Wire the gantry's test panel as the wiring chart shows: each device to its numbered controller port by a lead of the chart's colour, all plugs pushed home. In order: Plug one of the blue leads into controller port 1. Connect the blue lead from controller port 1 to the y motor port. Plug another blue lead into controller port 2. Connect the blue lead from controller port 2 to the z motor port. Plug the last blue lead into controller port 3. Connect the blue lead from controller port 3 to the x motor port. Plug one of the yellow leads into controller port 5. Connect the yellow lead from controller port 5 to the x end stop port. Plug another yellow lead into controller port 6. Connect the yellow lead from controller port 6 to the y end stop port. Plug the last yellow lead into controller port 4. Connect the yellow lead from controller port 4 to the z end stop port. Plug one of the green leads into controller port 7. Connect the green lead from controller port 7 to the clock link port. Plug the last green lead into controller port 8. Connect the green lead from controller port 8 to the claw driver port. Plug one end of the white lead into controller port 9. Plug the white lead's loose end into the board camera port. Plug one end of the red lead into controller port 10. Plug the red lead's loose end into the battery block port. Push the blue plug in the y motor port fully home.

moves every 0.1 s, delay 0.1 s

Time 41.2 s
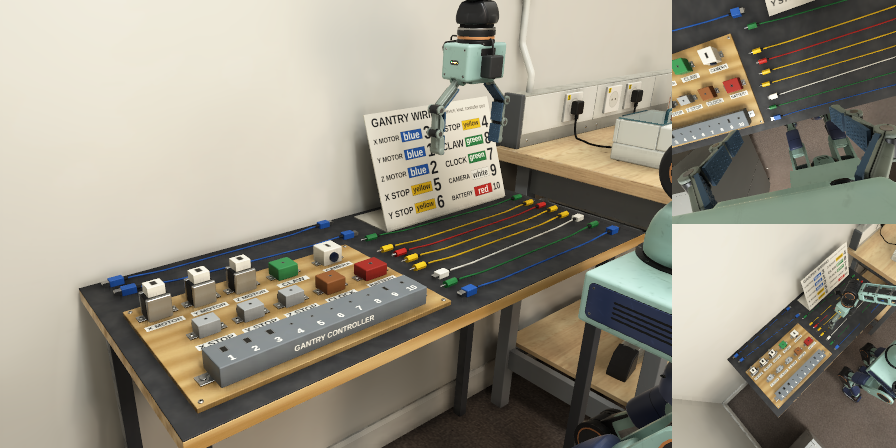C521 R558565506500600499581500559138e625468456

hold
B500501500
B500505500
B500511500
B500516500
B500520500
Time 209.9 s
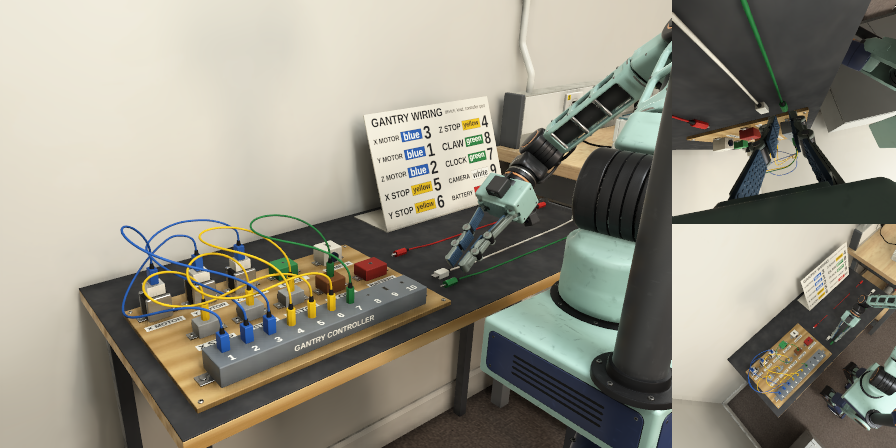C521 R557616498438561451562500421021e638513479

R498505497500501500500
R497510493500503500500
R497512493500503500500
R497511494500502500500
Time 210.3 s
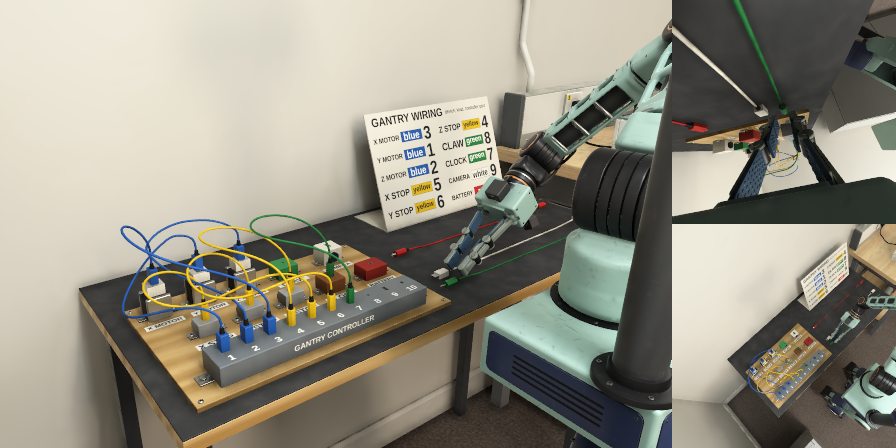C521 R556618496437561452560500420021e639514479

R497510497
R498508498
R499505499
hold
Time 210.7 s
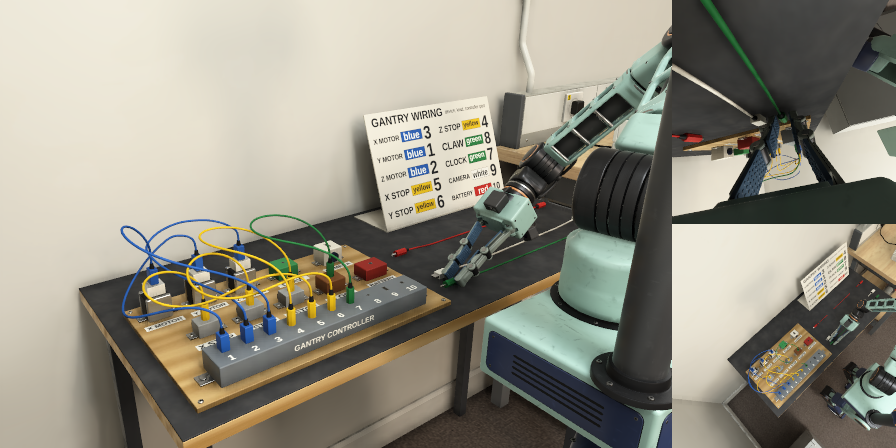C521 R555622495436561453559500419021e639516480

R500501500500500500490
R500501500500500500490
R500501500500500500481
hold
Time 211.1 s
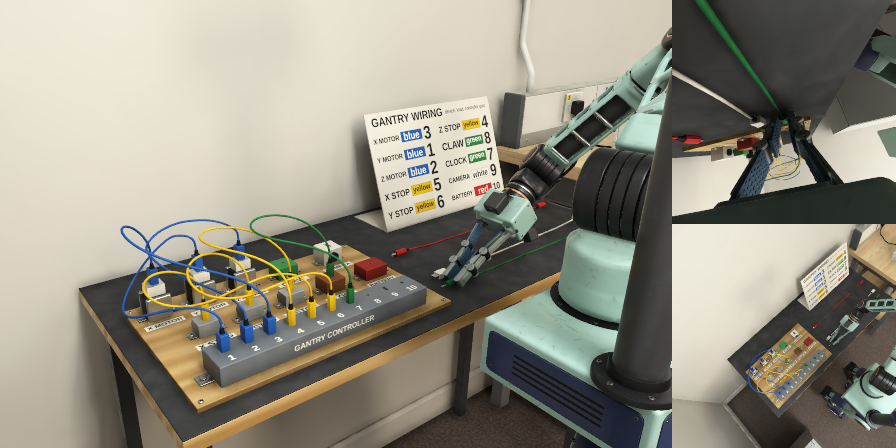C521 R555622495436561453559500419014e640516480

hold
hold
hold
hold
R499486499503497501500
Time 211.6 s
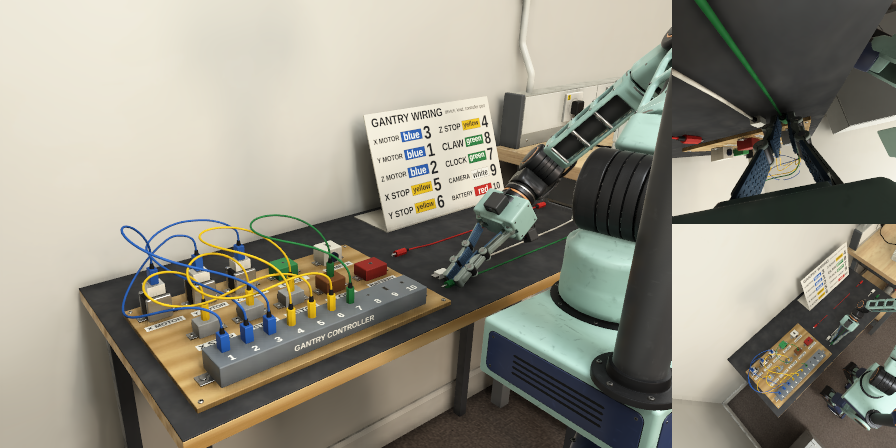C521 R555622494436561453559500419013e640516480

R497471498505493503500
R496464494509488507500e503483484
R495465490513483511500e507489484
R495472486516479513500e509494487
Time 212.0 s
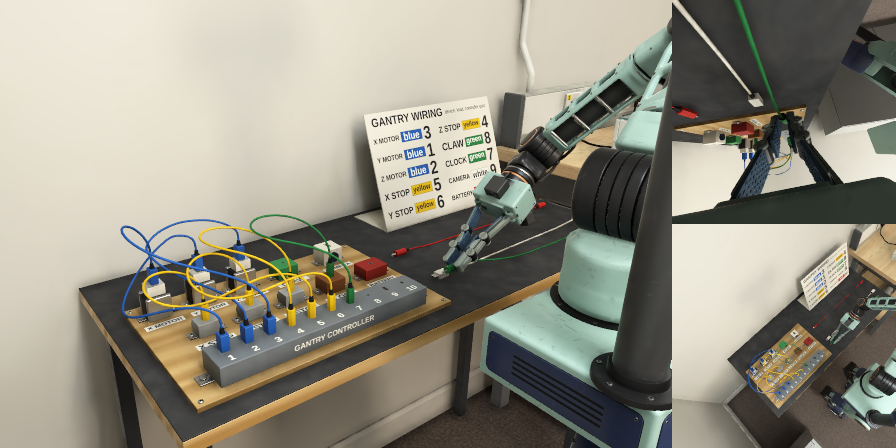C521 R554612493438562452567510426013e639510475

R493481483518476515500
R492490482519474516500
R491495482520475515500
R488497482519476515500
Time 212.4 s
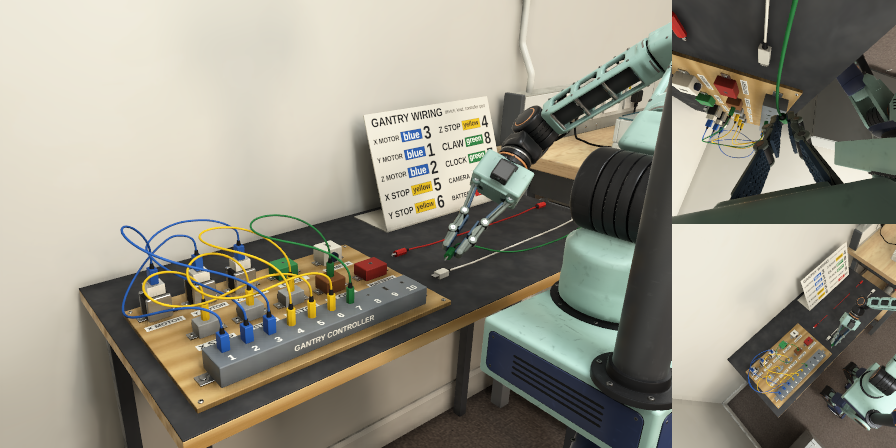C521 R552603486442562447581542460013e643509471

R486497483519476515500e507512502
R483496485520475515500e505512504
R481496486520475515500e502511507
R479496486519476514500e501510508
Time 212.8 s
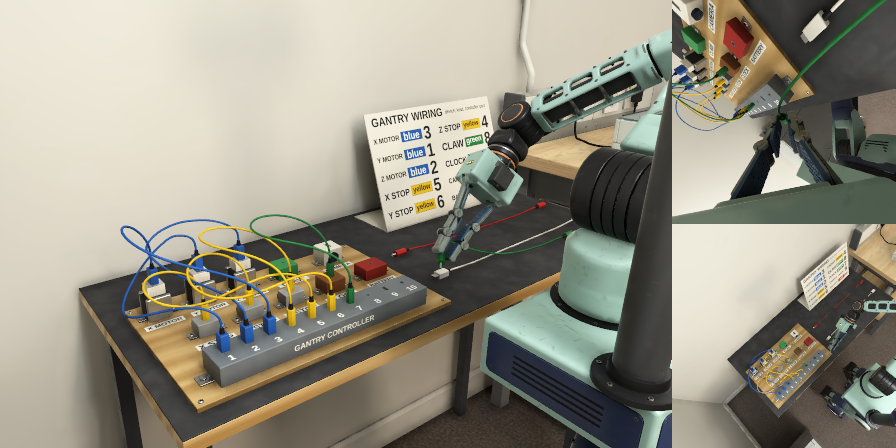C521 R546602479447565446574566507013e646513472

R479495485519476514500
R479495484520475515500
R480496485520476515500
R480496487519476515500
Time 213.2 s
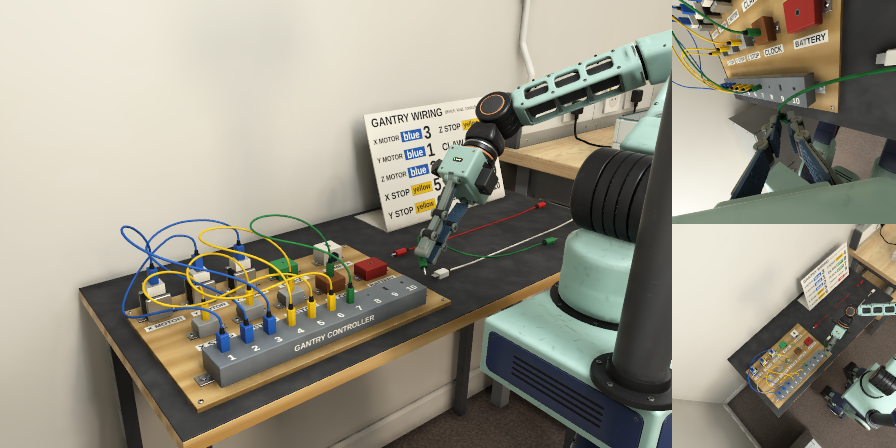C521 R537600472452570447546571552013e645517476

R480495489519475515500
R480496492519476515500e495513513
R480497495520476515500e494514513
R480497497520476515500
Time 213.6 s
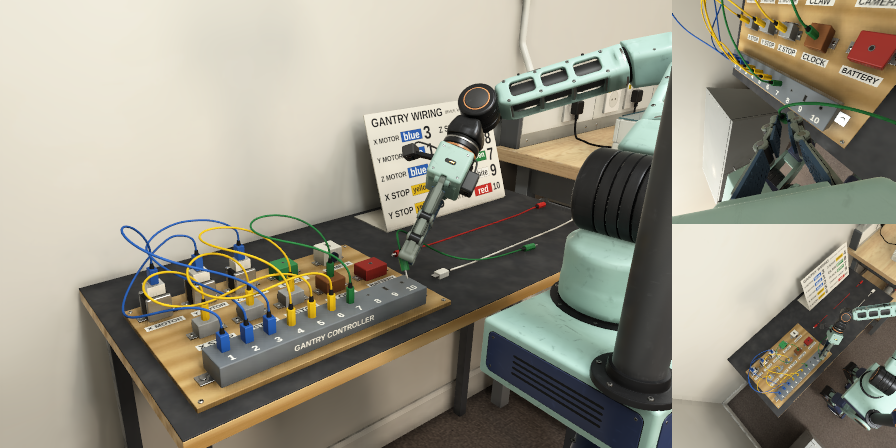C521 R528598467455574450505558581013e642521481

R481497499519476515500
R482499500519476515500
R484501500518478514500
R486505500516481512500
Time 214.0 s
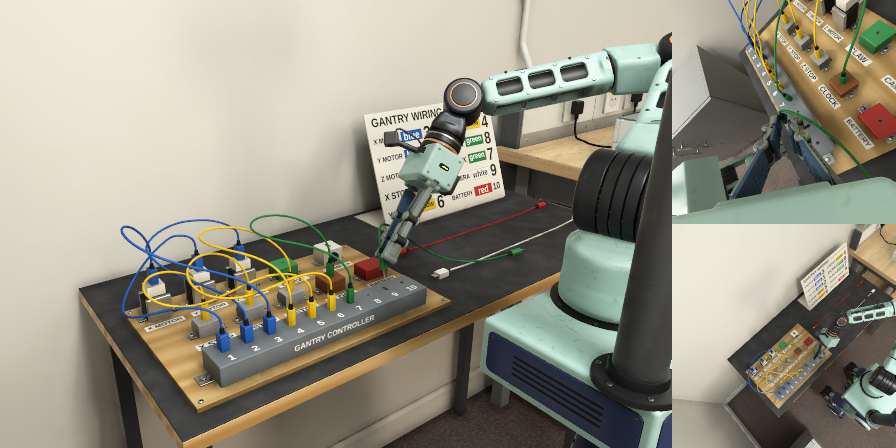C521 R520597466454577456462528588013e638527487

R490510500512486509500
R495513500507492505500
R498513499503496502500
R499509500501499501500
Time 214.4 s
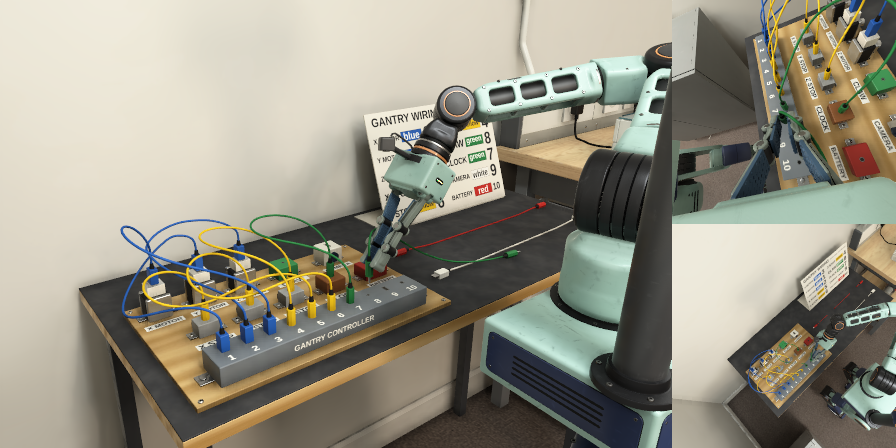C521 R515601465453578460441505580013e636532490

hold
hold
hold
R500503500501500500500
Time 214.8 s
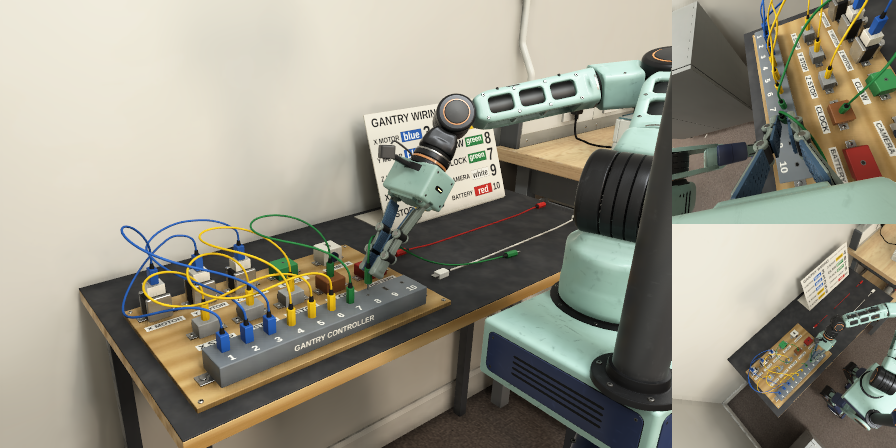C521 R515603465452578460440504580013e635533491

R500506500502500500500e500502501
R500507500
R500506501
R500506500
